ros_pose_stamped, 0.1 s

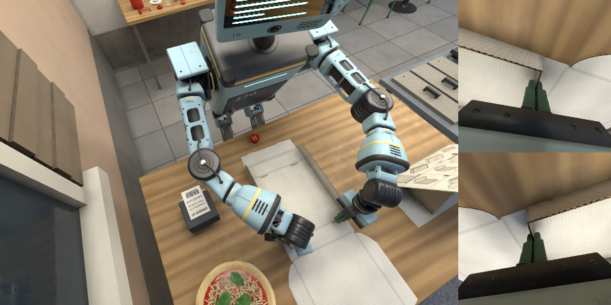R 657 -96 47, 3 24 -97, -99 10 0, 2. L 657 79 45, 3 -24 -97, 100 9 0, 2. Base. Camera 690 -329 835, -49 16 -86, 37 93 -4
right_pose: {position: {x: 0.6571, y: -0.0961, z: 0.0474}, orientation: {x: -0.666, y: 0.736, z: 0.079, w: 0.091}}
right_gripper: {position: 0.0018}
left_pose: {position: {x: 0.6572, y: 0.0793, z: 0.0452}, orientation: {x: 0.669, y: 0.734, z: -0.080, w: 0.091}}
left_gripper: {position: 0.0022}
base: {forward: 0.0000, left: 0.0000, turn_left: 0.000}

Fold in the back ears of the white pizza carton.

right_pose: {position: {x: 0.6433, y: -0.0983, z: 0.0454}, orientation: {x: -0.776, y: 0.619, z: 0.088, w: 0.076}}
right_gripper: {position: 0.0000}
left_pose: {position: {x: 0.6441, y: 0.0818, z: 0.0442}, orientation: {x: 0.781, y: 0.614, z: -0.088, w: 0.074}}
left_gripper: {position: 0.0005}
